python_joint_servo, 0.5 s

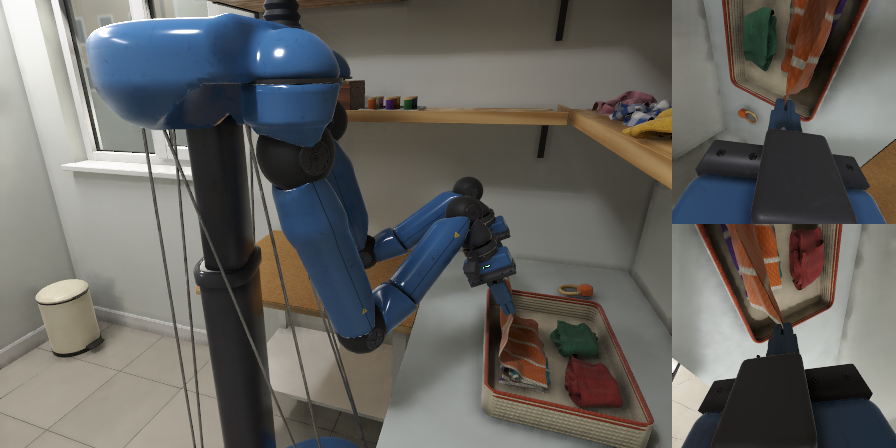R joints -38 13 116 -28 -112 -50, 487 -24 988, 45 -21 -87, 84 -24 49, 2. L joints 3 9 119 7 -100 -105, 553 215 977, 48 -10 -87, -84 24 -49, 3. Torso joints 692. Base. Camera 181 -796 1460, -7 94 -35, 100 7 -2
right.servo_j([-0.659, 0.229, 2.024, -0.492, -1.950, -0.871])
right.gripper.move(0.002)
left.servo_j([0.055, 0.160, 2.080, 0.124, -1.739, -1.839])
left.gripper.move(0.003)
torso.move(0.692)
base.move(0.000, 0.000, 0.000)

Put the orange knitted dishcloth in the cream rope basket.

right.servo_j([-0.601, 0.241, 1.957, -0.413, -1.909, -0.876])
right.gripper.move(0.000)
left.servo_j([0.048, 0.206, 1.970, 0.124, -1.729, -1.841])
left.gripper.move(0.005)
